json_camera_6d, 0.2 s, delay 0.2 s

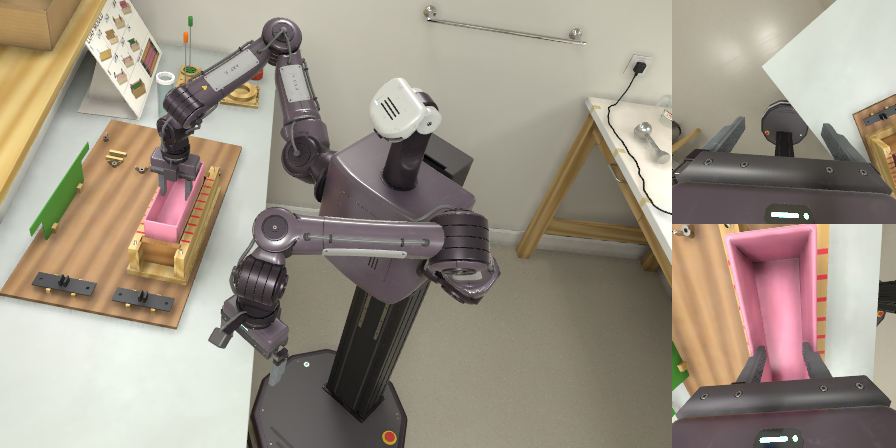R -409 -80 1616, -17 70 69, 98 21 3, 52. L -149 231 1108, -17 70 69, -74 -55 38, 110. Base. Camera 1280, 17 -70 -69
{"right": {"position": [-0.409, -0.080, 1.616], "rotation": [0.120, -0.681, 0.722, 0.978, 0.205, 0.031], "gripper": 0.052}, "left": {"position": [-0.149, 0.231, 1.108], "rotation": [-0.652, 0.446, -0.613, -0.739, -0.554, 0.383], "gripper": 0.110}, "base": [0.000, 0.000, 0.000]}

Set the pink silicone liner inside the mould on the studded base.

{"right": {"position": [-0.418, -0.045, 1.650], "rotation": [0.121, -0.682, 0.722, 0.978, 0.207, 0.032], "gripper": 0.064}, "left": {"position": [-0.149, 0.231, 1.108], "rotation": [-0.652, 0.445, -0.614, -0.739, -0.555, 0.383], "gripper": 0.110}, "base": [0.000, 0.000, 0.000]}
